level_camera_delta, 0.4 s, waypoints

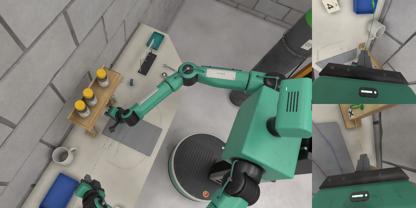R -174 1137 407, -66 68 32, -62 -74 28, 0. L -208 986 54, -34 74 59, -72 -60 34, 0. Base. Camera 2044, 9 92 39, 100 -9 0

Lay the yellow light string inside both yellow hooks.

R492476502500500500503 L500500500500500500503 B500500500
